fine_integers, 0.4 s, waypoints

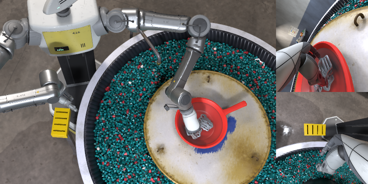R 432 -34 299, 57 56 -61, -53 -31 -79, 16, tips 15 27 134, 17 72 136, 6 47 80, -11 43 72. L 612 527 192, 0 34 -94, -100 -9 -3, 42, tips 12 -10 134, 16 -91 135, 7 -47 75, -11 -43 67. Base. Camera 1008 78 1885, -35 12 -93, 20 98 5
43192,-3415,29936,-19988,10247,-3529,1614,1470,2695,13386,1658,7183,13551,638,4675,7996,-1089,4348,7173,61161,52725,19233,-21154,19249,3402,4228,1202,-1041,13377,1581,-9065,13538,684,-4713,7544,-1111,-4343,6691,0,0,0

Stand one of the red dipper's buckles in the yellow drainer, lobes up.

44109,-1613,29870,-20454,9033,-4603,1060,1504,3014,13414,1631,6927,13542,640,4674,8076,-1089,4348,7023,60834,50527,25384,-21987,18932,3498,2746,1190,-1761,13360,1621,-8378,13533,696,-4715,7106,-1111,-4455,6296,15,0,-1
